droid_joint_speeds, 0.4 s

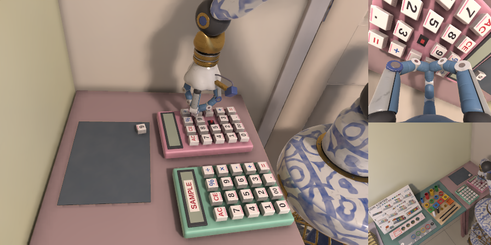R joints -8 26 -40 119 24 44 -52, 412 -166 44, -1 1 -100, 100 10 0, 0, tips 0 -8 133, 7 3 133, -7 3 133. Torso joints 517. Base. Camera 561 385 505, -16 -73 -67, -99 11 11

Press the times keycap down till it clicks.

[0.02, 0.02, 0.02, 0.00, 0.02, -0.03, -0.02, 1.00, 0.000, 0.000, 0.000, 0.000, 0.000, 0.000, 0.000, 0.000, 0.000, -0.001, 0.000, 0.000, 0.000]
